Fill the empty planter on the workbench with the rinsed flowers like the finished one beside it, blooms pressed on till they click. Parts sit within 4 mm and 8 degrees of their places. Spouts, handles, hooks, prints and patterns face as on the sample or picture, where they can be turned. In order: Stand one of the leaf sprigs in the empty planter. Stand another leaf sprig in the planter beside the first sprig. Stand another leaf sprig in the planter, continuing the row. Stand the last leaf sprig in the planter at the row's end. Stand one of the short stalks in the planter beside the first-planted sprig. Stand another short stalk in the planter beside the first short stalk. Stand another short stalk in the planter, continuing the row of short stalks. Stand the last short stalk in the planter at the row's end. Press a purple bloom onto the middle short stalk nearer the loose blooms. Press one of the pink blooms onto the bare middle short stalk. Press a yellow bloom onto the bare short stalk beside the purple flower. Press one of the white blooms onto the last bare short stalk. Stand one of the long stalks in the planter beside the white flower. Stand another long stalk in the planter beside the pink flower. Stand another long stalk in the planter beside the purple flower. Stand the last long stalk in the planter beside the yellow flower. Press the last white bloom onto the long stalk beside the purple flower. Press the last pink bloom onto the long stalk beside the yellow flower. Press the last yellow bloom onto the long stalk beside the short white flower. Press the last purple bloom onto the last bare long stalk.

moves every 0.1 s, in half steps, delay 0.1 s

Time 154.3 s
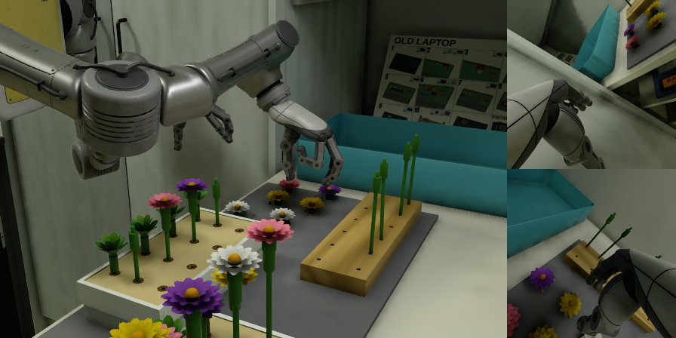C520 R527593501500600499593500463054t513516634i525586635m507586635r489544571e457544437 L470596569518592534402521495104t509510633i525388635m506387635r489387631e397614597

R501512503
R498504499
hold
hold
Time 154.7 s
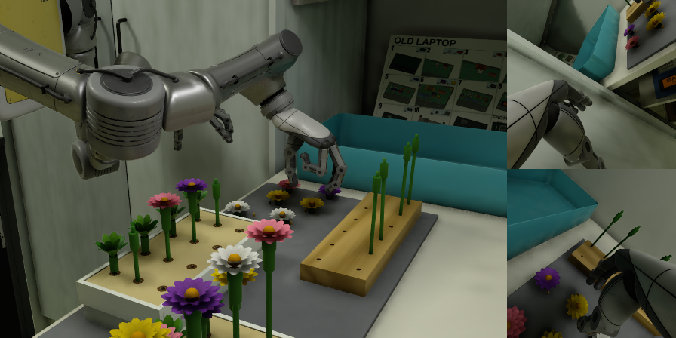C520 R528596502500600500593500463054t513516634i525586635m507586635r489544571e457544437 L470596569518592534402521495104t509510633i525388635m506387635r489387631e397614597

hold
hold
R499498497
hold
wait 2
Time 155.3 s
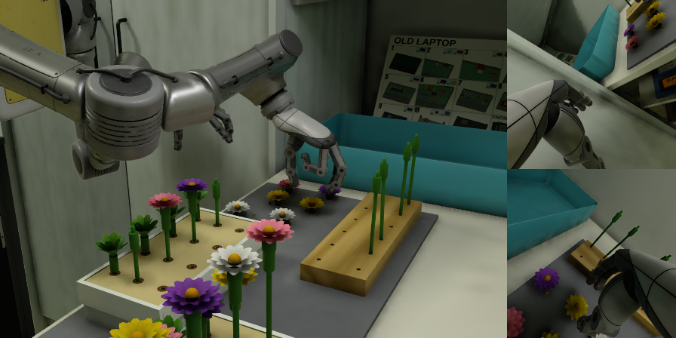C520 R528595501500600500593500463054t513516634i525586635m507586635r489544571e456544437 L470596569518592534402521495104t509510633i525388635m506387635r489387631e397614597

R497510501
R499522502
R500532500
R500532500
R499526502
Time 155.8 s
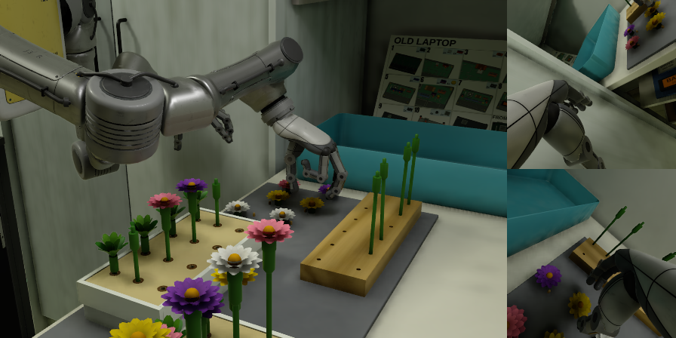C520 R528599502500600500593500463054t513516634i525586635m507586635r489544571e456546437 L470596569518592534402521495104t509510633i525388635m506387635r489387631e397614597

R497518501
R497508501
hold
hold
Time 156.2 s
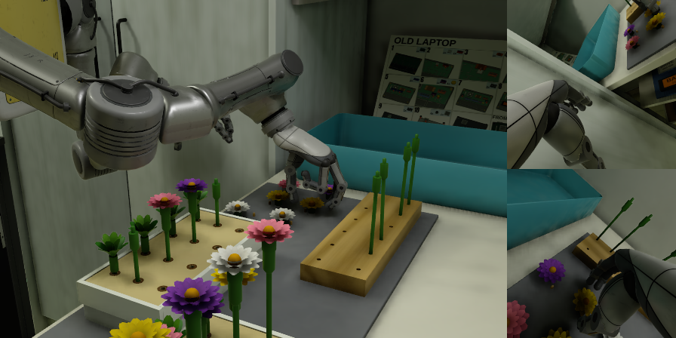C520 R528604502500600500593500463054t513516634i525586635m507586635r489544571e455548438 L470596569518592534402521495104t509510633i525388635m506387635r489387631e397614597

Rt501504500i500497500m500496500
Rt501506500i500495500m500495500
Ri500495500m500495500
Rt501505500i500495500m500495500
Rt501504500i500495500m500495500
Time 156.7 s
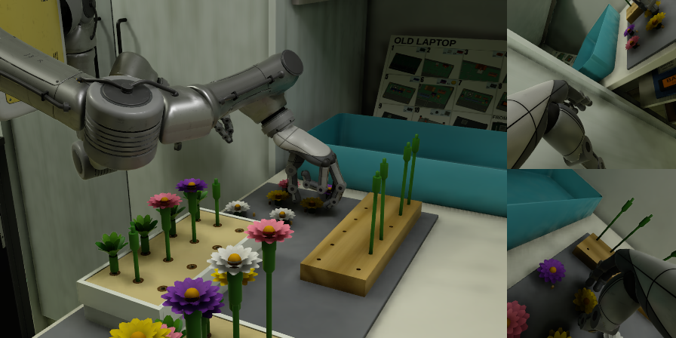C520 R529604502500600500593500463045t514521634i525581635m507581635r489544571e455548438 L470596569518592534402521495104t509510633i525388635m506387635r489387631e397614597

Rt501504500i500495500m500495500
Rt500499500i500495500m500495500
Rt500503500i500499500m500499500
Rt501508499i500499500m500498499r500500498
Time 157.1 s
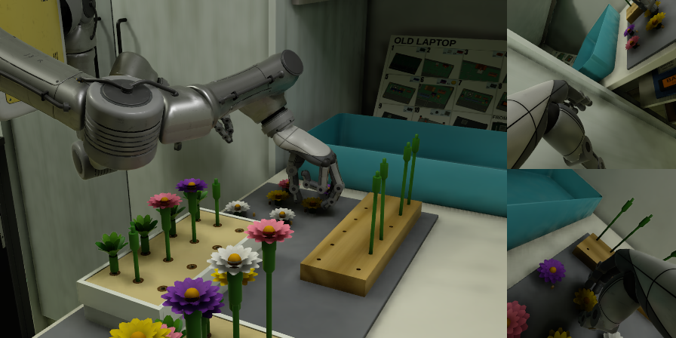C520 R529604502500600500593500463038t514522635i526576636m507576636r489544571e455548438 L470596569518592534402521495104t509510633i525388635m506387635r489387631e397614597

Rt501510498r500500497
Rt501510498i500496499m500496499r500500497
Rt501508499i499495499m500495499r500500497
Rt500507499i499494499r500500497
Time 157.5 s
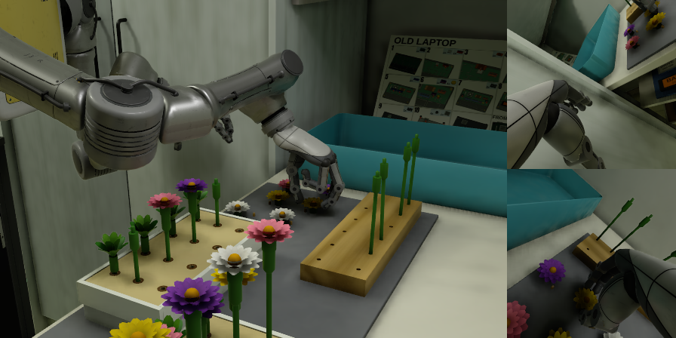C520 R529604502500600500593500463036t514525634i526577636m507577636r489544568e455548438 L470596569518592534402521495104t509510633i525388635m506387635r489387631e397614597

Rt500507499i499495499r500500497
Rt500507498i500496499r500501497
R498490499
R498476499t500507499r500501498
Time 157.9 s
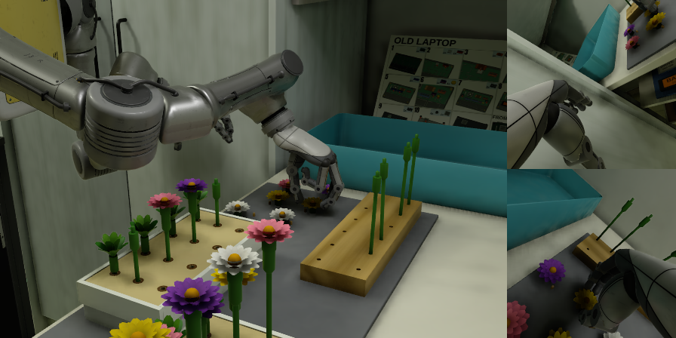C520 R529604502500600500593500463034t514525634i525575635m507575636r489544565e455548438 L470596569518592534402521495104t509510633i525388635m506387635r489387631e397614597

R495460497e503488495
R487450491
R477442479500502500500
R465436463500504500500t500507499r500501499
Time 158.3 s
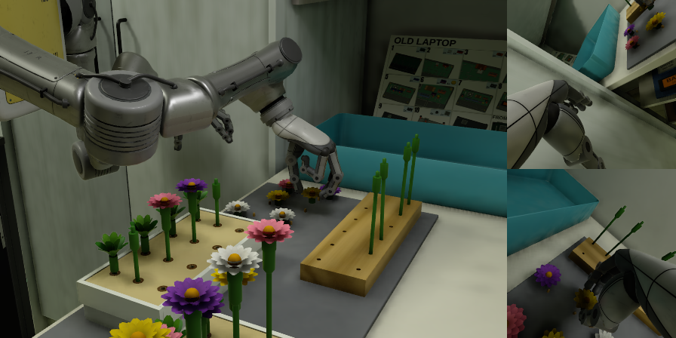C520 R528597501500600500593500463033t515526634i526575635m507575635r489545563e456546436 L470596569518592534402521495104t509510633i525388635m506387635r489387631e397614597

R455434453500504500500t500507499m500496499
R445434446499506502500t500507499i500496500m500495499e476470444
R439436440499506502500t500507499e469474440
R438438437499506502500t500507499e463474437
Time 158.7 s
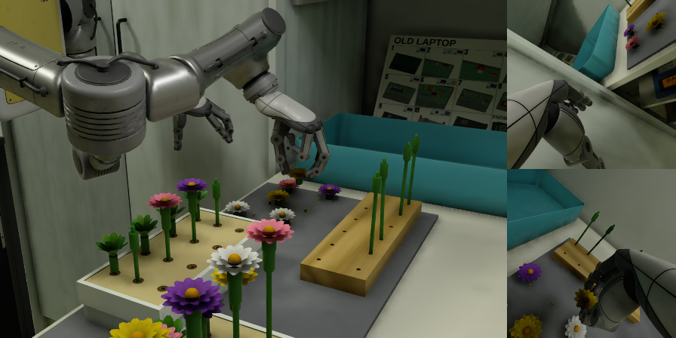C520 R519584492501600500592499460032t515527634i526575635m507574635r489546562e452539426 L470596569518592534402521495104t509510633i525388635m506387635r489387631e397614597

R437442436499506502500t500507498e462466439
R435442435499506502500t500507498e460442435
R433444434499506502500t500507498e453438431
R433448434501506503500t500507499
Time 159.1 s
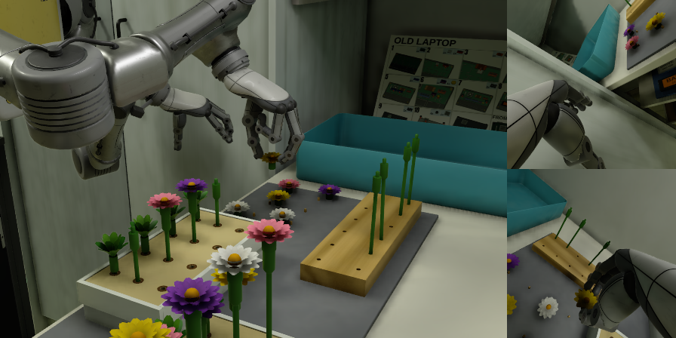C520 R507572479501600500590499457031t515527634i526574636m507574636r489546562e444531412 L470596569518592534402521495104t509510633i525388635m506387635r489387631e397614598

R435454435501506503500t500506499
R440460438499506502500t499506499
R447468446499506502500t499506499
R455478457t500507499i499497499m500496499
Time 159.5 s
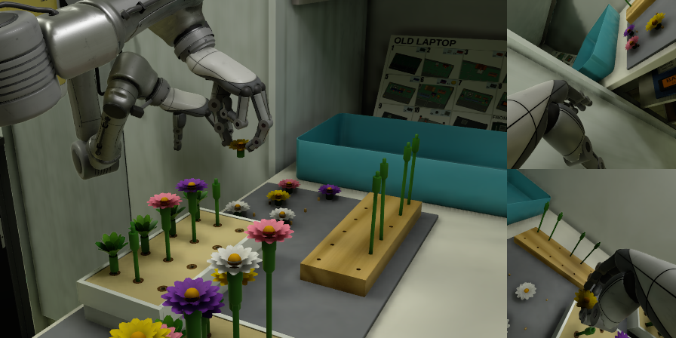C520 R494563465501600500588499453030t515527634i526573636m507574635r489546562e432522400 L470596569518592534402521495104t509510633i525388635m506387635r489387631e397614597

R465488468499504502500t500508499
R477500479t500508498
R487504491t499507498
R495504497t499507498
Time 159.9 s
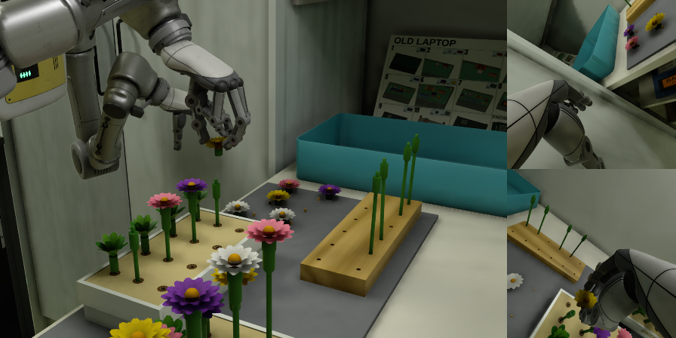C520 R487560458501600500587499451030t515528634i525573635m507573636r489546562e424519394 L470596568518592534402521495104t509510633i525388635m506387635r489387631e397614597

Rt499507499
R497500501t499507499m499495498
Rt499507499
Rt499507499
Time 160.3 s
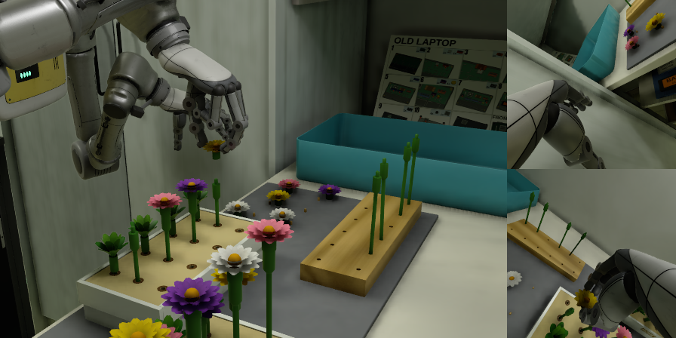C520 R486561457500600500587500451029t515528634i525573635m507573635r489546562e423519393 L470596569518592534402521495104t509510633i525388635m506387635r489387631e397614597

Rt499507499m500496499
Rt499507498
Rt499507498
R499498506t498507499
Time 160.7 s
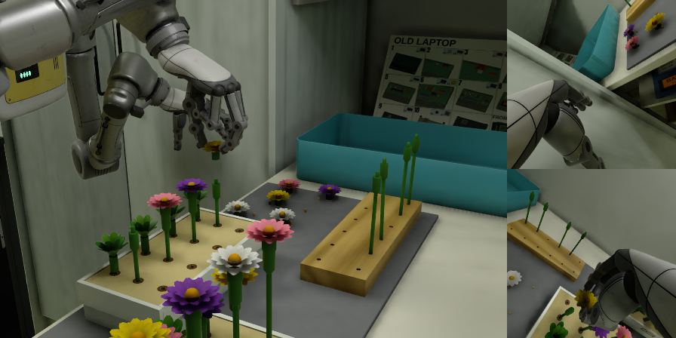C520 R486561457500600500587500451029t515528634i525573635m507573635r489546562e423519393 L470596568518592534402521495104t509510633i525388635m506387635r489387631e397614597

Rt498506499
Rt498507499
Rt498507498i500497500
Rt498507498
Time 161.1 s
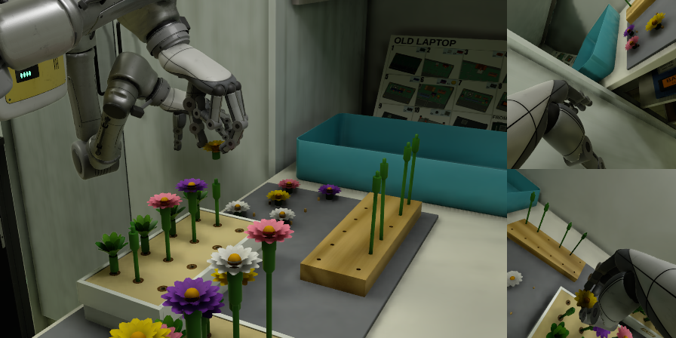C520 R486561458500600500587500451029t515528634i525573635m507573635r489546562e424519394 L470596569518592534402521495104t509510633i525388635m506387635r489387631e397614597

R497500501t498507499
R496516503t498507498
R496532503t498507498
R496534503t498507498
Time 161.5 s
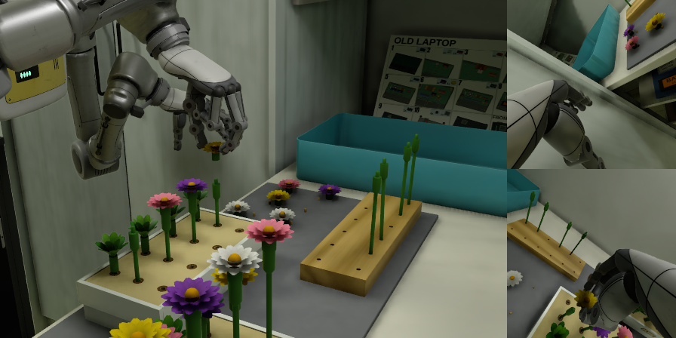C520 R486564458500600500587500451029t515528634i525573636m507573635r489546562e423521393 L470596569518592534402521495104t509510633i525388635m506387635r489387631e397614597

R497524501t498507499
R498514504t498507499
R498506504t498508498
R499504502t498508498m500497499
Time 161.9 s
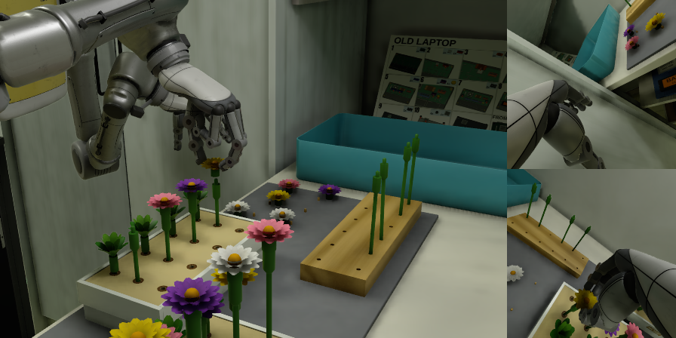C520 R486568457500600500587500451030t515526634i525573636m507573635r489546562e423523393 L470596568518592534402521495104t509510633i525388635m506387635r489387631e397614597

R499504502t498509498
R499506502t498509498i500497499
R498506504t498509498
R496504503t498509498
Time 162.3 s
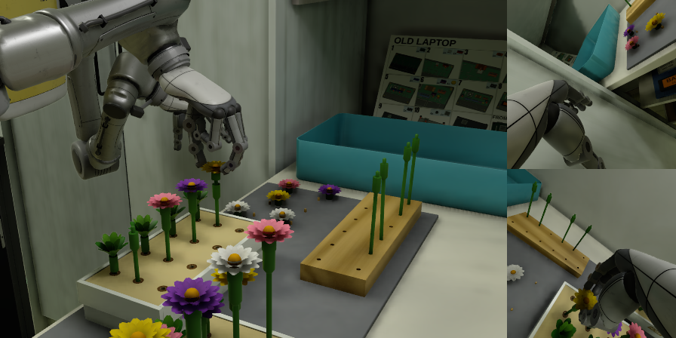C520 R486570457500600500587500451033t514525634i526574636m507574636r489546562e423524393 L470596569518592534402521495104t509510633i525388635m506387635r489387631e397614597

Rt498510498
Rt498510498
R499498502t498510498
Rt498513498i499494499m500494498
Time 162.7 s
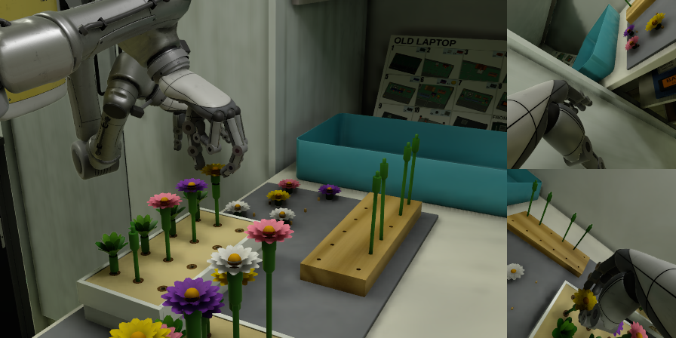C520 R486570458500600500587500451035t514524635i526575636m507575636r489546562e423524393 L470596569518592534402521495104t509510633i525388635m506387635r489387631e397614597

R499504502t499520496i499491498m499491497
R498508504t500525494i499489497m499489496
R498510504t500524493m499488496r500500499
R497512501t500524493
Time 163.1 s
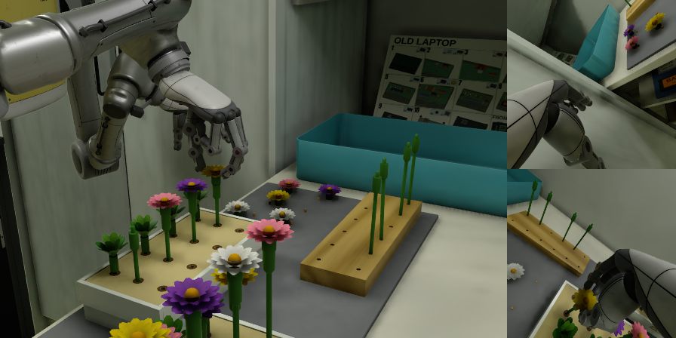C520 R486571458500600500587499451034t514524635i527575636m506574636r489546562e423524393 L470596569518592534402521495104t509510633i525388635m506387635r489387631e397614597

R499516502t500524494
R499520502t500524494r500500499
R499524502t502524494i498488497
R498528499t502524494
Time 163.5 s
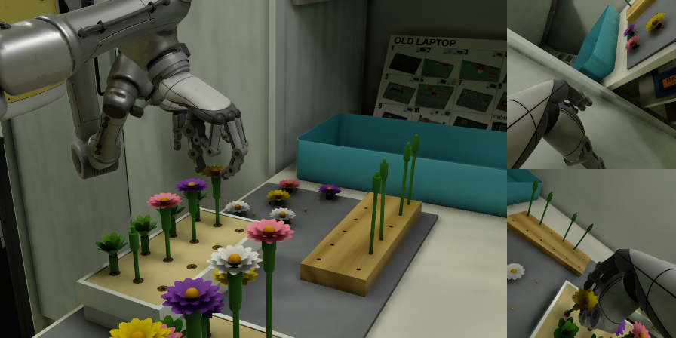C520 R486572458501600500587499451034t514524634i527575635m506574635r489546561e423525393 L470596569518592534402521495104t509510633i525388635m506387635r489387631e397614598

R498532499t502525494
R497534501t502525494i498489498m500489497
R500500500500500500500t503525494
Rt503525494
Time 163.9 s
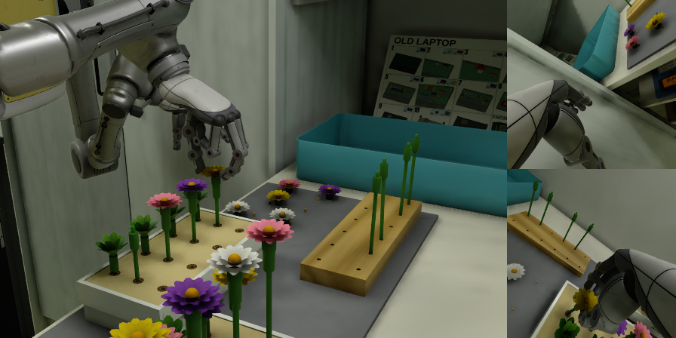C520 R486572458501600500587499451035t514523634i526574635m506574634r489546560e423525393 L470596569518592534402521495104t509510633i525388635m506387635r489387631e397614598

R501504498500500500500t502525494
R495504502t502524494i498488497
Rt502524494
Rt502524494
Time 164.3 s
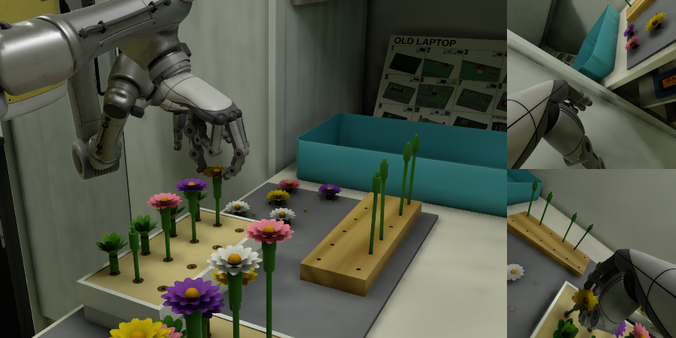C520 R486572458501600500587499451034t514524634i526575636m506574635r489546560e423525393 L470596569518592534402521495104t509510633i525388635m506387635r489387631e398614597

Rt502524494
R497504501t502524494
R496500500t502524494
R496496500t502517496i499492498m500492497
Rt500505499i500498499m500498499
Rt500499500i500501500m500501500
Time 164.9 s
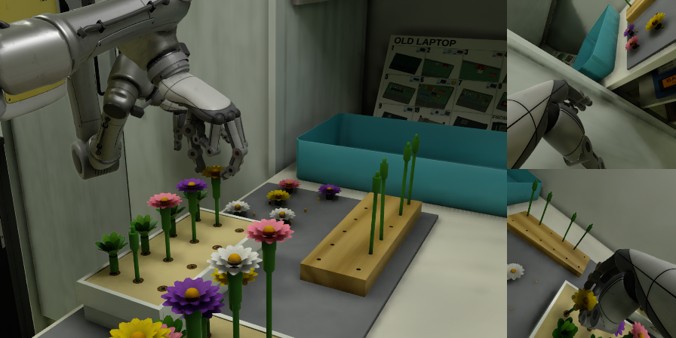C520 R486571457501600500587499451035t514524634i526575636m506574635r489546560e422524393 L470596569518592534402521495104t509510633i525388635m506387635r489387631e397614597

hold
Ri500501500m500501500
Rt500499500i500501500m500501500
Rt500497500i500503500m500503500
Rt499496500i500503500m500504500
Rt500498500i500503500r500499502
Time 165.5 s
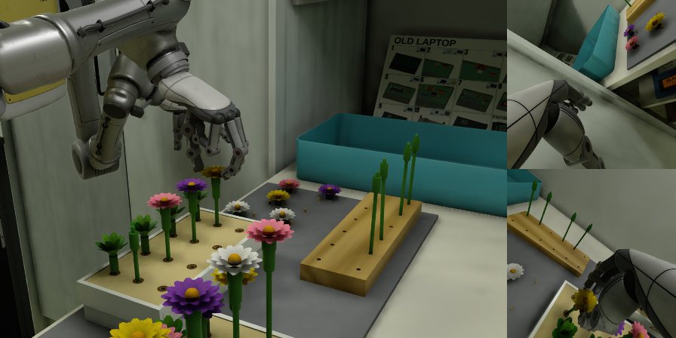C520 R486571457501600500587499451042t514520634i526578636m506578636r489546560e422524393 L470596568518592534402521495104t509510633i525388635m506387635r489387631e397614597

Rt500501500r500499505
Rr500499506
Rr500499506
Rt500501500r500499505
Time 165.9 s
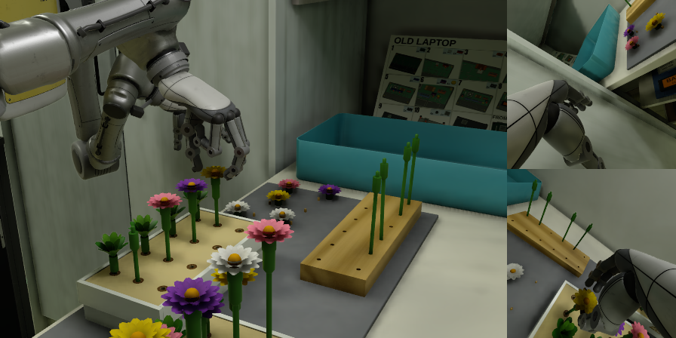C520 R486571457501600500587499451044t514520634i526580636m506580636r489545565e422524393 L470596569518592534402521495104t509510633i525388635m506387635r489387631e397614597

Rr500499504
Ri499500500r500499503
hold
R496494503
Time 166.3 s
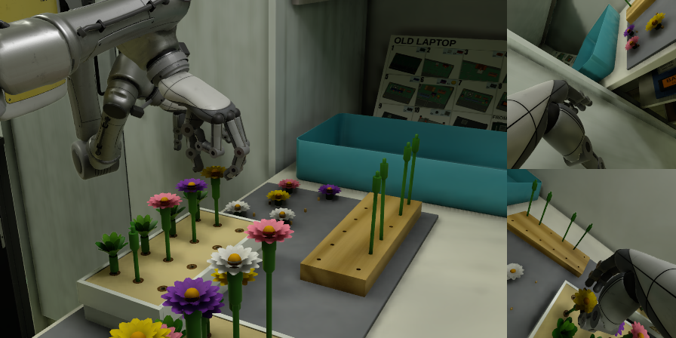C520 R486571457501600500587499451044t514521634i526581636m506580636r489543571e422524393 L470596569518592534402521495104t509510633i525388635m506387635r489387631e397614597

R496492503t500499500i500501500m500502500
R499488502t499497500i500503500m500504500
R499484502
R499482502
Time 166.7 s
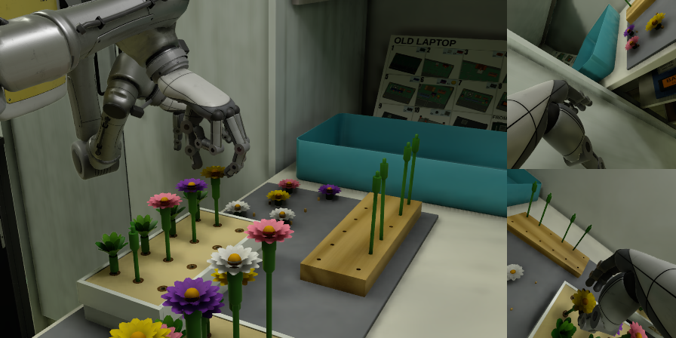C520 R486570457501600500587499451048t513519634i525582636m506583636r489543571e422524393 L470596569518592534402521495104t509510633i525388635m506387635r489387631e397614597

R498478504i500501500
R499464511
R503458524t500499500i500501500m500501500
R507486554t500498500i500502500m500502500
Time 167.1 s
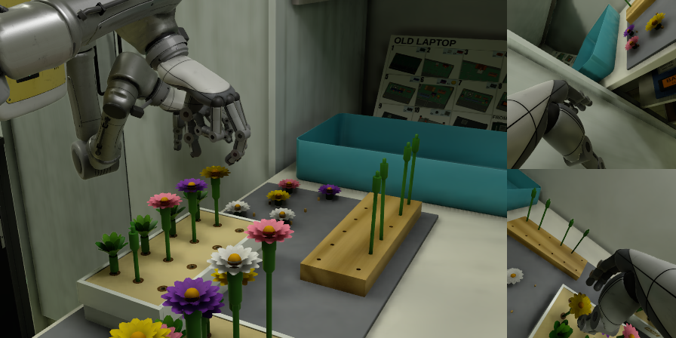C520 R486563459501600500587499451050t513518634i525584636m506584636r489543571e425520394 L470596568518592534402521495104t509510633i525388635m506387635r489387631e397614597

R513522577e572504552
R514546587e577494560
R514554585e572500561 Le499498502
R511556581e564516562
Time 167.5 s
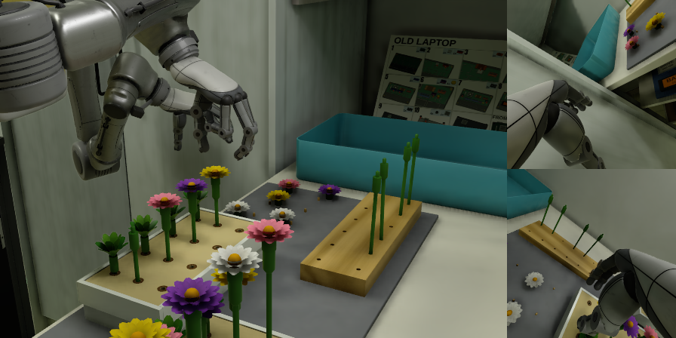C520 R489569473501600499587499451054t513516634i525585636m506586636r489543571e436520402 L470596569518592534402521495104t509510633i525388635m506387635r489387631e398614597

R510560578502500501500e559518564
R512564575e553524565
R511564572e549518565
R508562561e540516560
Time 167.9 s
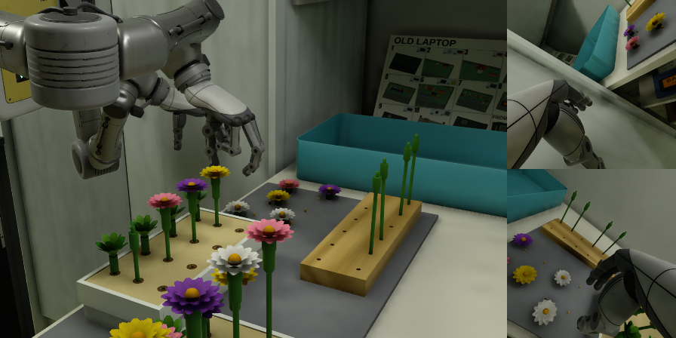C520 R491582489500600500587500450054t513516634i525586636m506586636r489543571e448523416 L470596569518592534402521495104t509510633i525388635m506387635r489387631e397614597

R507554547e528518545
R504544531e515528531
R501532519
R498518508
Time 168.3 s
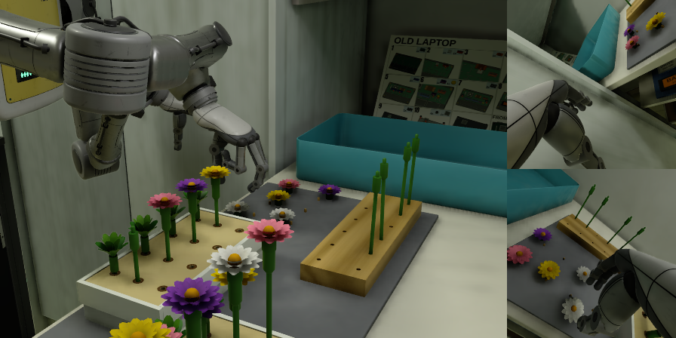C520 R493593498500600500587500450054t513516634i525586636m506586636r489543571e455528426 L470596569518592534402521495104t509510633i525388635m506387635r489387631e397614598

R498510504500500500500
hold
hold
hold
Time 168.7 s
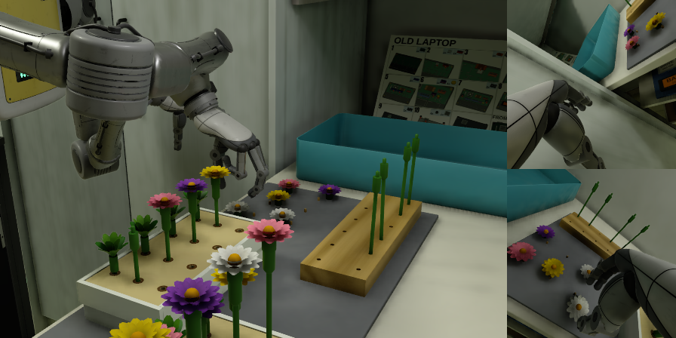C520 R493595499500600500587500451054t513516634i525586636m506586636r489543571e455530427 L470596569518592534402521495104t509510633i525388635m506387635r489387631e397614598

hold
hold
R496498498
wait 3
R497510501
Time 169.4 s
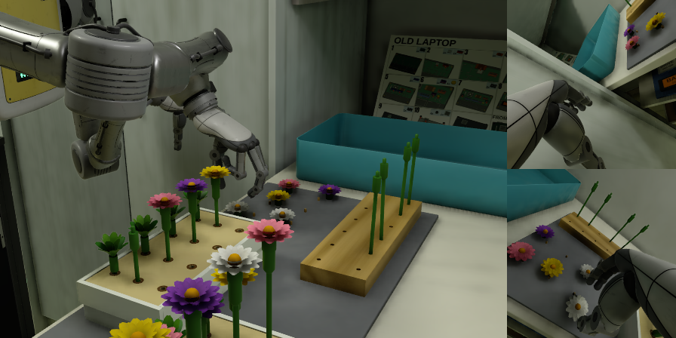C520 R493595498500600500587500451054t513516634i525586636m506586636r489543571e455530427 L470596569518592534402521495104t509510633i525388635m506387635r489387631e397614598

R497524501
R497532501
R498532499
R498526499
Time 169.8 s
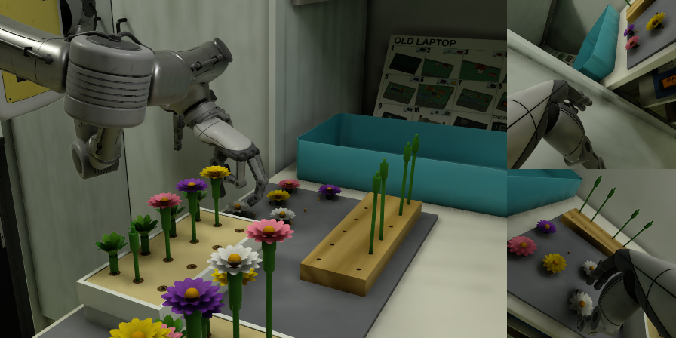C520 R493600498500600500587500450054t513516634i525586636m506586636r489543571e455532427 L470596569518592534402521495104t509510633i525388635m506387635r489387631e397614598

R497518501
R497508501
hold
hold
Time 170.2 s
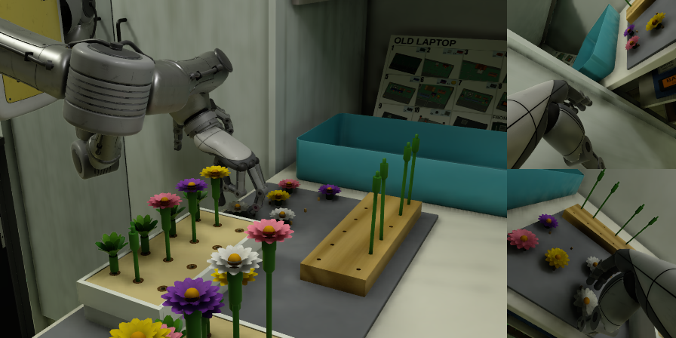C520 R493604498500600500587500451054t513516634i525586636m506586636r489543571e454534428 L470596569518592534402521495104t509510633i525388635m506387635r489387631e397614598

R499498502t500503500i500498500m500498500
Rt501506500i500495500m500495500
Rm500495500
Rt501505500i500495500m500495500
Rt501504500i500495500m500495500
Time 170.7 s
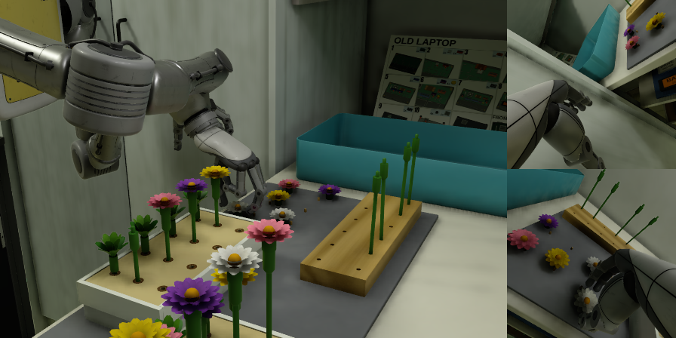C520 R493604498500600500587500451044t514521634i525581636m506581636r489543571e454534428 L470596569518592534402521495104t509510633i525388635m506387635r489387631e397614598

Rt501504500i500495500m500494500
Rt500500499i500494500m500494500
Rt500503499i500499499m500499499
Rt501509498i500498499m500499498r500501498
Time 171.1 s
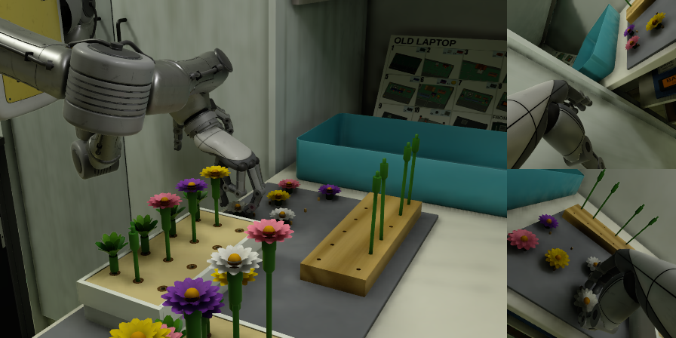C520 R493604498500600500587500451039t514521634i526576636m506576636r489543571e454534428 L470596569518592534402521495104t509510633i525388635m506387635r489387631e397614598

Rt501511499m500499499r500500497
Rt501508499i500497500r500500497
Rt500506499m500496499r500500497
Rt500505499i499495499r500500497
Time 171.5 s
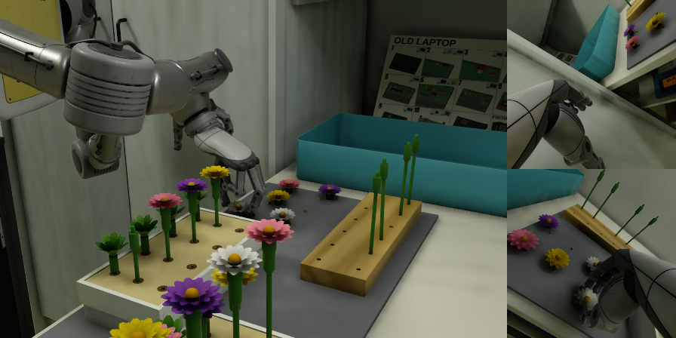C520 R493604498500600500587500451036t514525634i526578636m506578635r489543568e454534428 L470596569518592534402521495104t509510633i525388635m506387635r489387631e397614598

Rt500506499i499495499m500495499r500500497
Rt500507499m500496499r500501497
R497496501
R497484501
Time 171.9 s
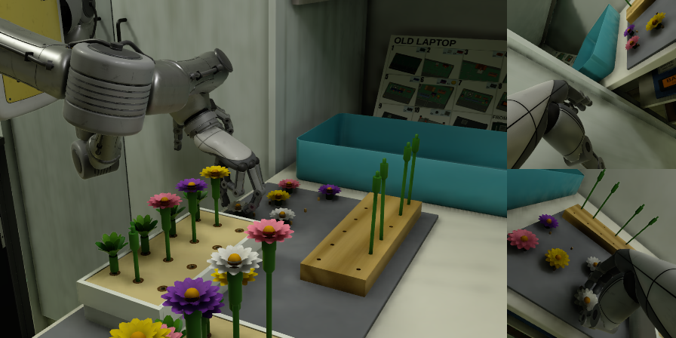C520 R493604498500600500587500451035t514525634i525576635m507576635r489544564e454534428 L470596569518592534402521495104t509510633i525388635m506387635r489387631e397614598

R498466499t500507499r500501498
R498450499
R496438495
R493424487
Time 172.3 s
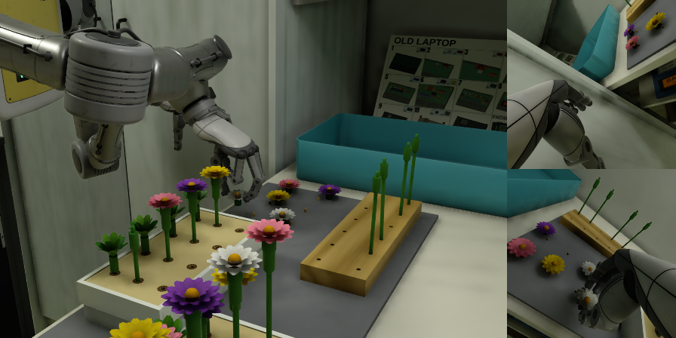C520 R492595498500600500587500451034t514526634i525576635m507576635r489545562e455529426 L470596569518592534402521495104t509510633i525388635m506387635r489387631e397614598

R490414476
R484410462t500507499e479448459
R479412450t500507499
R473418436t500506499
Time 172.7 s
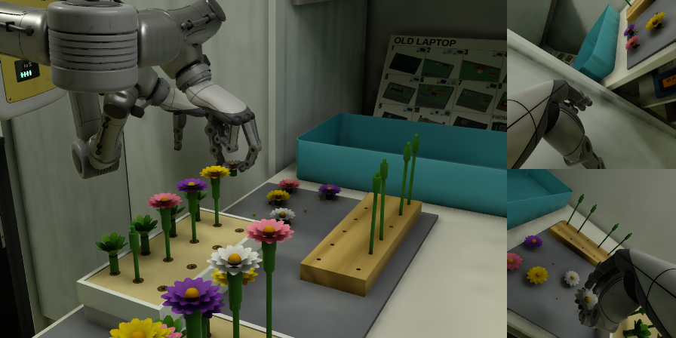C520 R490579492501600500587500451033t515526634i525576635m507576635r489545562e453520421 L470596569518592534402521495104t509510633i525388635m506387635r489387631e397614598

R470426425t500506499
R468436417t500506499i500496500m500497500
R466446411t499506499
R463456408t499506499
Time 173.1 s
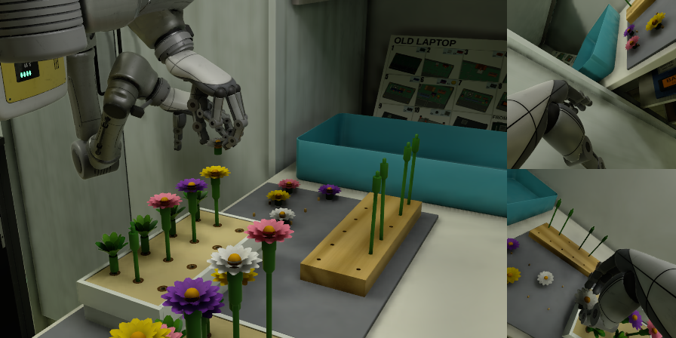C520 R484565476501600500587500451033t515526634i525575636m507575635r489545562e441509407 L470596569518592534402521495104t509510633i525388635m506387635r489387631e397614598

R463462405t499507499i500495499m500496499
R462468402t500507499
R462474402t499508499
R460482401t500508498
